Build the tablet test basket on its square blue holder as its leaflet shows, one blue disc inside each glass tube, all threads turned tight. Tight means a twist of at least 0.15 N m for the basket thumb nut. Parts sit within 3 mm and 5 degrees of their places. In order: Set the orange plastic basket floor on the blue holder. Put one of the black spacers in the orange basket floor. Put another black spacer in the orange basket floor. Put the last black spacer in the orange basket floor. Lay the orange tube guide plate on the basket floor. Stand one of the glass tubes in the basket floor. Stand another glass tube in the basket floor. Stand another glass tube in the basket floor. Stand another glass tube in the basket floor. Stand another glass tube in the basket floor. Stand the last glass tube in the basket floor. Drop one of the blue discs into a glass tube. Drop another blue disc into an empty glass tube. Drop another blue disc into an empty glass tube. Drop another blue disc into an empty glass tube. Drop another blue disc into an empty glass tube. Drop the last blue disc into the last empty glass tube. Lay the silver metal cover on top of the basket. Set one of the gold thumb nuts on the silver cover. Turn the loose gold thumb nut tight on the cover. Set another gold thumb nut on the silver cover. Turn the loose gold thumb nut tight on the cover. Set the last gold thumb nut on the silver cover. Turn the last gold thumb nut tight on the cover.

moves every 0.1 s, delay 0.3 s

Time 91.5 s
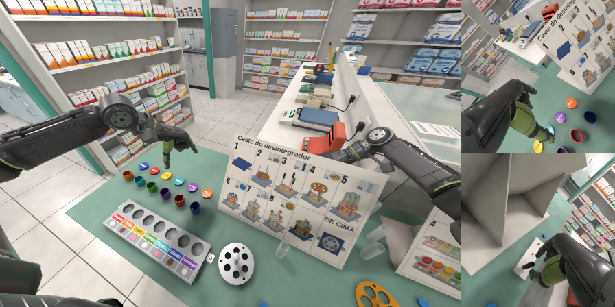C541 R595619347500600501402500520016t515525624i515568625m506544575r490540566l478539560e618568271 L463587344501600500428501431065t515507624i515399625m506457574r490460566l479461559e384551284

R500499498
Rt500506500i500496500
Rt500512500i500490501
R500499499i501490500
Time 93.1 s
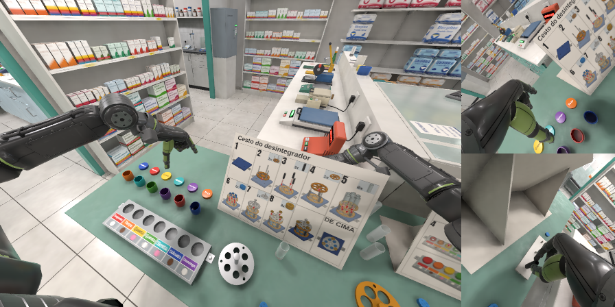C541 R595622347500600501402500519000t515536624i517559625m506544568r490540560l479540555e617570271 L463587344501600500428501431065t515507624i515399625m506457574r490460566l479461559e384551284

R503474497
R509465494500503500500
R515458491500505500500t502510497m500501498r499501499l500501499
R518454490500506500500
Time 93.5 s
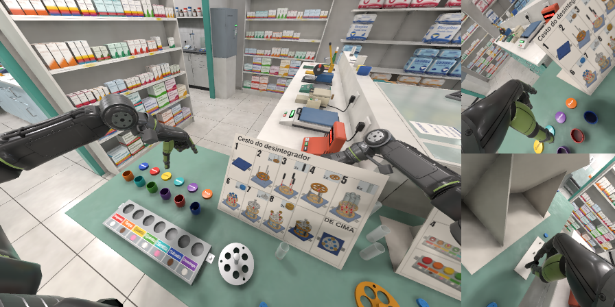C541 R596619346500600501402500520000t515536624i517559625m506544565r490541558l479541552e618567271 L463587344501600500428501431065t515507624i515399625m506457574r490460566l479461559e384552284

R519454490500507500500
R519455490500507500500r500502499
R517459491500506501500e506481494
R515464492500505500500
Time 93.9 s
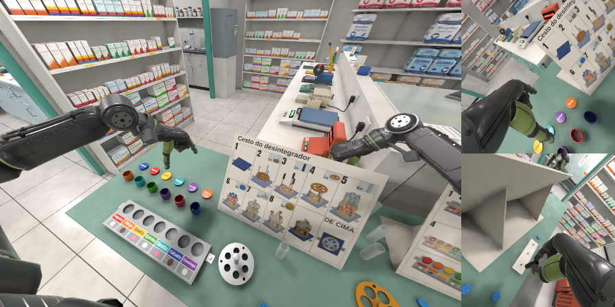C541 R601602344500600501403500526001t515536624i517559625m506545563r490542556l478542551e622561266 L463587344501600500428501431065t515507624i515399625m506457574r490460566l479461559e384552284

R512471493499504500500
R509479494500503500500
R506486496500502500500
R503492497
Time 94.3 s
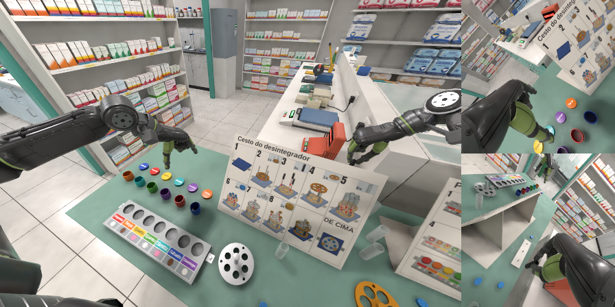C541 R608585340500600501406500534001t515536624i517559625m506545562r490543556l478542551e625554263 L463587344501600500428501431065t515507624i515399625m506457574r490460566l479461559e384552284

hold
hold
hold
hold
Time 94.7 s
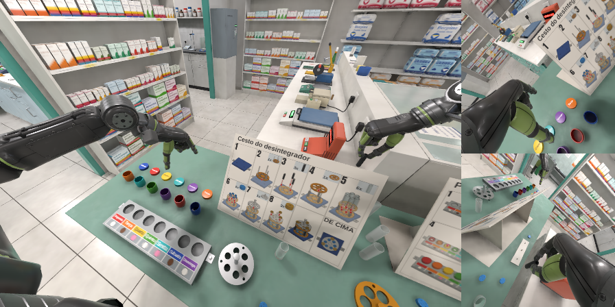C541 R611579339500600501407499538001t515536624i517559625m506545562r490543556l478542551e626551262 L463587344501600500428501431065t515507624i515399625m506457574r490460566l479461559e384552284

B497500497
B490500487
B479501472
R500497494501501500500 B467501458
B457502446
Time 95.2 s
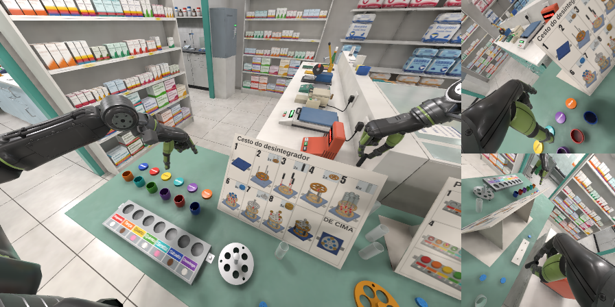C542 R611579338500600500407500537001t515536624i517559625m506545562r490543556l478542551e626551262 L463588344501600500428501431065t515507624i515399625m506457574r490460566l479461559e384552283

B451503437
B446504430
B444504428
Rt503510497 B443504427
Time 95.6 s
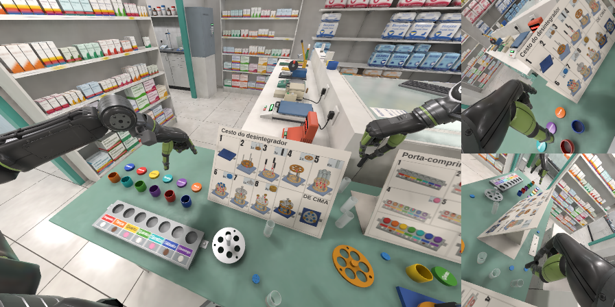C542 R611578337500600501408500538001t515536624i517559625m506545562r490543556l478542551e626551265 L463587343501600500428501431065t515507624i515399625m506457574r490460566l479461559e382552282

B446504430
B450503435
R499499500 B458502445
B466501456
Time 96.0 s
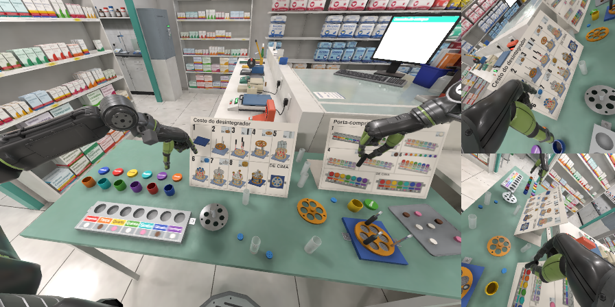C541 R611579338500600501408499538001t516536624i517559625m506545562r490543556l478542551e625551268 L463587344501600500428501431065t515507624i515399625m506457574r490460566l479461559e382552284

B477501470
B488500484
hold
hold
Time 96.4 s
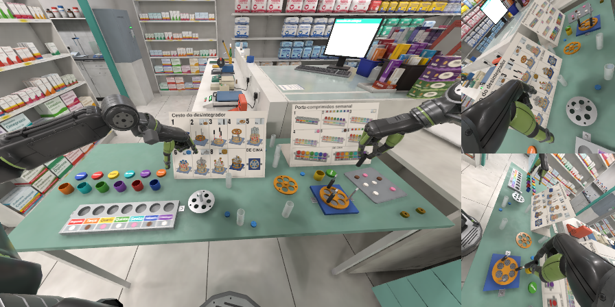C541 R612578339500600501408499538001t517536624i517559625m506545562r490543556l478542551e625552266 L463587345501600500428501431065t515507624i515399625m506457574r490460566l479461559e383552286

hold
hold
hold
R499497496500500500500
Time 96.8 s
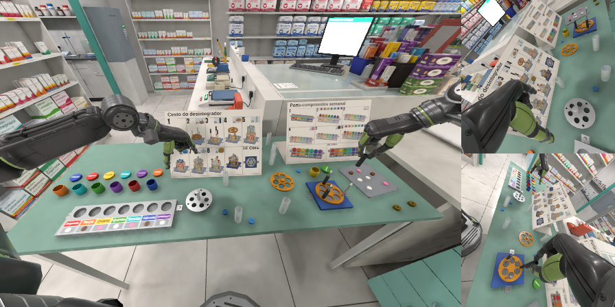C541 R611579339500600501408500538001t517536624i517559625m506545562r490543556l478542551e626551261 L463588344501600500428501431065t515507624i515399625m506457574r490460566l479461559e384552284

hold
R500500500
hold
hold
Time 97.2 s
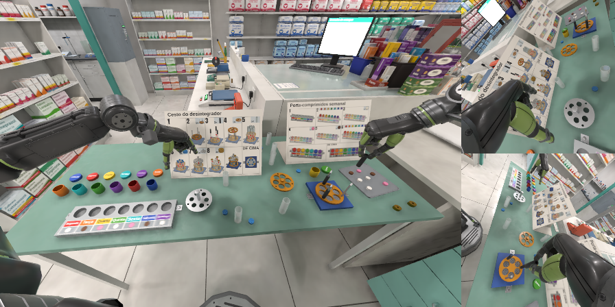C541 R611578339500600501408500538001t517536624i517559625m506545562r490543556l478542551e626551262 L463587344501600500428501431065t515507624i515399625m506457574r490460566l479461559e384552284

R501504497
R504512496500502500500
R507522495500503500500
R508531495500503500500t501510497
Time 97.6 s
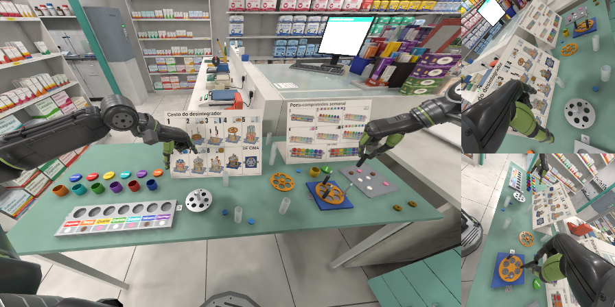C541 R611579338500600501407500538001t517536624i517559625m506545562r490543556l478542551e626551261 L463587344501600500428501431065t515507624i515399625m506457574r490460566l479461559e384552284

R507532495501503500500
R506526496501503500500
R503517497
R501510498
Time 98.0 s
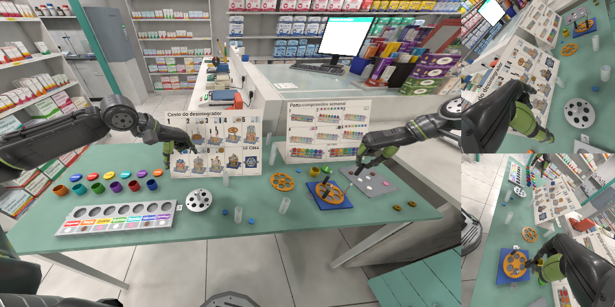C541 R614590337500600500409500542001t516536624i517559625m506545562r490543556l478542551e628556259 L463587344501600500428501431065t515507624i515399625m506457574r490460566l479461559e384552284

R500504498
R499501499
hold
hold
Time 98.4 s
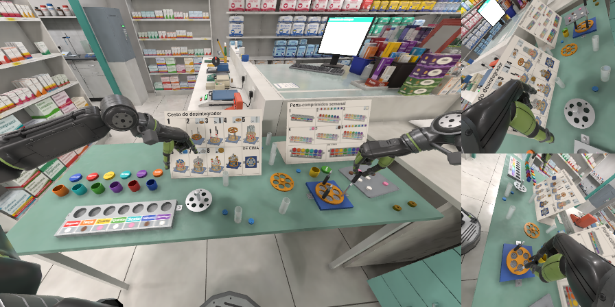C541 R616597336500600501410500543001t516536624i517559625m506545562r490543556l478542551e629560256 L463587344501600500428501431065t515507624i515399625m506457574r490460566l479461559e384552284

R500499499
hold
R500500499501500501500
R499502499
R500504499
R500505499
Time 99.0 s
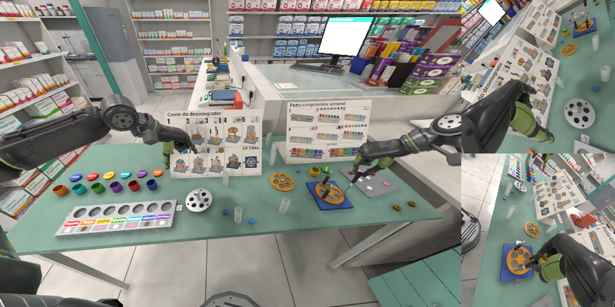C541 R616598336500600501410499543001t516536624i517559625m506545562r490543556l478542551e629560256 L463587344501600500428501431065t515507624i515399625m506457574r490460566l479461559e384552284

R499505499
R499503499
R499501498
hold
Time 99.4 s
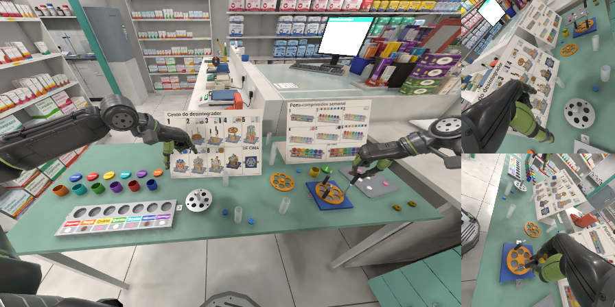C541 R616600337499600502410498543001t516536624i517559625m506545562r490543556l478542551e629561255 L463587344501600500428501431065t515507624i515399625m506457574r490460566l479461559e384552284

R500499499t500510497
hold
hold
R499507499501500500500
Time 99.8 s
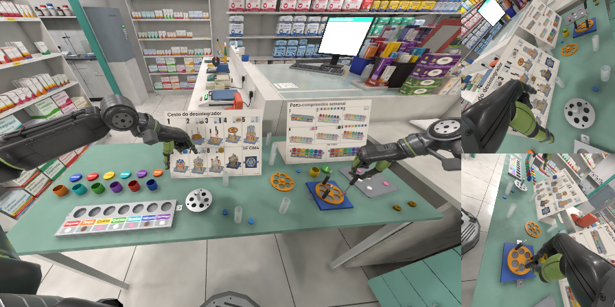C541 R616601336499600502410498543001t516536624i517559625m506545562r490543556l478542551e629561255 L463587344501600500428501431065t515507624i515399625m506457574r490460566l479461559e384552284

R499517499e500505498
R499525498e500507499
R500527499e499508500
R500527499
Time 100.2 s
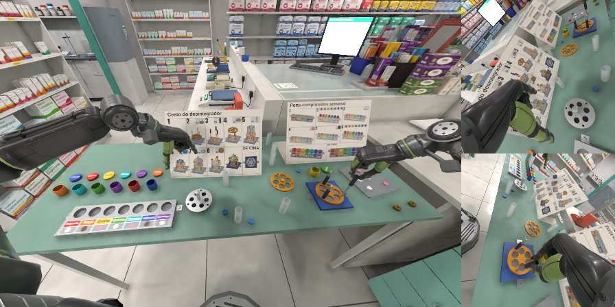C541 R616603337499600503410498543001t515536624i517559625m506545562r490543556l478542551e629562255 L463587344501600500428501431065t515507624i515399625m506457574r490460566l479461559e384552284

R499523499
R499517499
R499511499t501508498i500492498
R499505499t500503499i500497499
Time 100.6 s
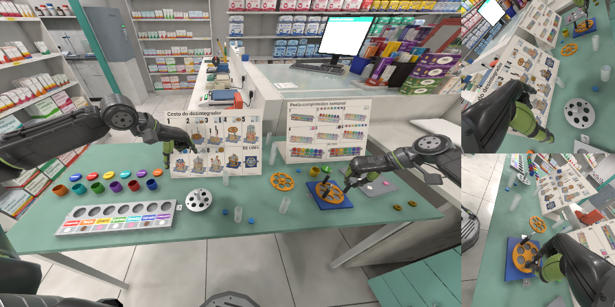C541 R616614337499600502410498543001t515536624i517559625m506545562r490543556l478542551e629565254 L463587344501600500428501431065t515507624i515399625m506457574r490460566l479461559e384552284

Rt500499500i500501500
Rt500497500i500503500
Rt500495500i500505500
Rt500494500i499506500m500499505r500498504l500498504
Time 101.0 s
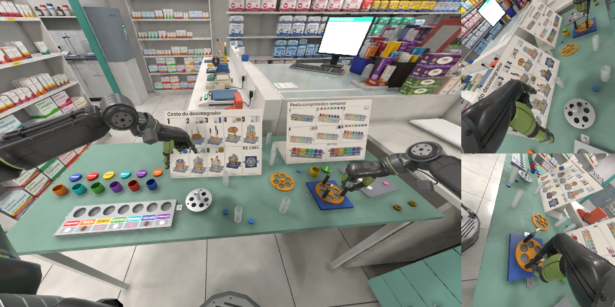C541 R616619337499600503410498543002t515535624i516559625m506545562r490543556l478542551e629567254 L463587344501600500428501431065t515507624i515399625m506457574r490460566l479461559e384552284

Ri499503500m500499504l500499503
Rm500499508r500498507l501498505
Rm500500505r500499504l500500503
Rm500500505r500500504l500500503
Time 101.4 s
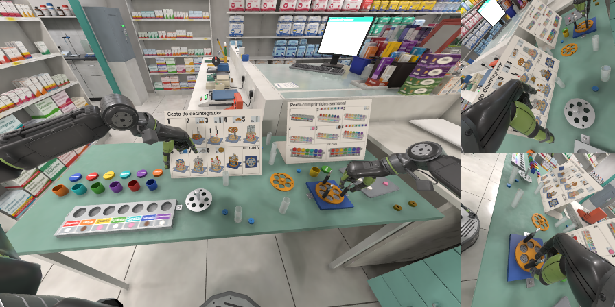C541 R616619337499600503410498543010t515530624i516565625m506544565r490542558l478541553e629567254 L463587344501600500428501431065t515507624i515399625m506457574r490460566l479461559e384552284

Rm500500505r500500502l500500502
Rm500501505r500500502
Rm500501506r500500502
R500498499m500500501l501500501
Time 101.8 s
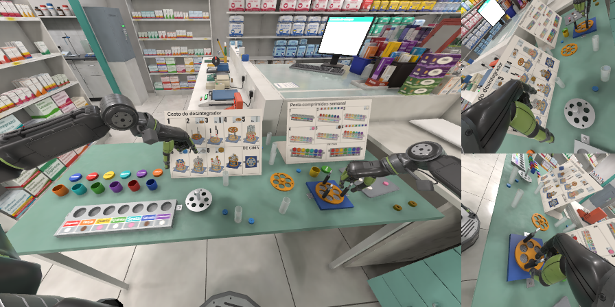C541 R616619337499600503410498543011t515528624i515565625m506543571r490541563l478540557e629567254 L463587344501600500428501431065t515507624i515399625m506457574r490460566l479461559e384552284

R499494499r500499501
R498489498500501500500m500500498
R493485496500502500500l500499501
R487482495500502500500t500496500i499504500
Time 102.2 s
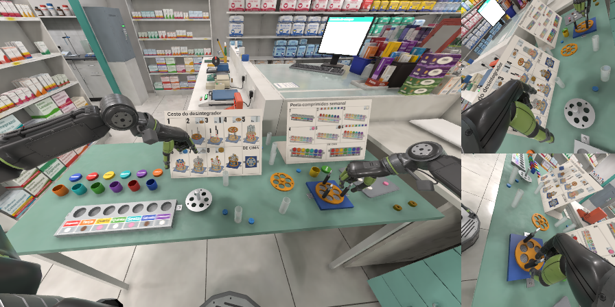C541 R616619337499600502410498543011t515528624i515565625m506544576r490541565l479540558e629567254 L463587344501600500428501431065t515507624i515399625m506457574r490460566l479461559e384552284

R480483497500503500500
R474486503499504500500i500504500
R471491515499505500500
R468494526500505500500
